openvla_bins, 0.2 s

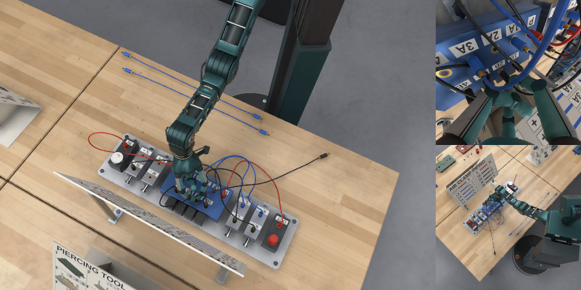R -73 160 1193, 21 90 37, 27 31 -91, 16, tips 0 29 104, 9 5 152, -9 5 152. Base. Camera 1233, 2 -44 -90

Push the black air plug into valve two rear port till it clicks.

128 130 132 128 128 128 2 128 128 128 128 128 128 128 128 128 128 128 128
